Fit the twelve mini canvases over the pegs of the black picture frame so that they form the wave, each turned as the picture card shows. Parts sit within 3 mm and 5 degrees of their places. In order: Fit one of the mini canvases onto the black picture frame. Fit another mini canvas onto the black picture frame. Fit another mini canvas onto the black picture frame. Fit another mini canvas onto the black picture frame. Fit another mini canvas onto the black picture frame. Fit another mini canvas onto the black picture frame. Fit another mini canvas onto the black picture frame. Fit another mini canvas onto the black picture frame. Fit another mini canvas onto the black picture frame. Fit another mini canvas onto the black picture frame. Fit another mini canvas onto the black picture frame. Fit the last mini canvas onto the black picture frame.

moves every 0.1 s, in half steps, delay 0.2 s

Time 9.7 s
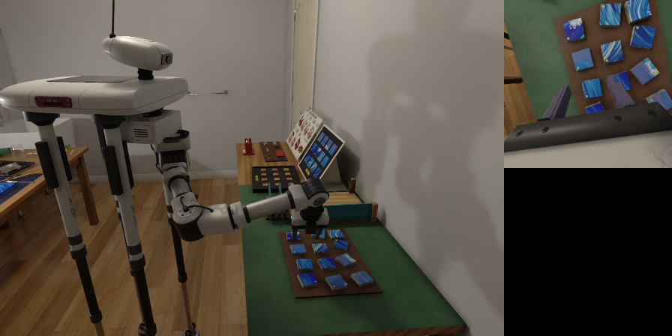C523 R539660466499592539600500502065e452624439

R497566487
R498548490
R498528496
R500524500
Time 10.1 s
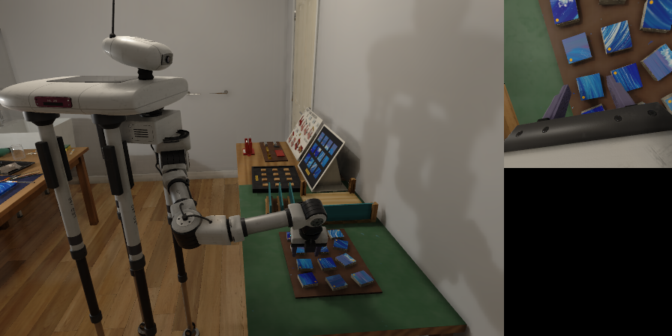C523 R539675463500592539600500500065e450631439

R502530501500500500460
R500524500500500500460
R500510500500500500460
R500500500500500500460
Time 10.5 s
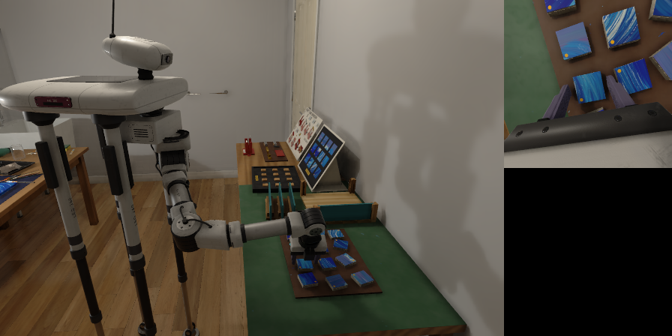C523 R539682463500592539600500500065e449634440

R500500500500500500490
R500500500500500500490
R500500500500500500490
hold
hold
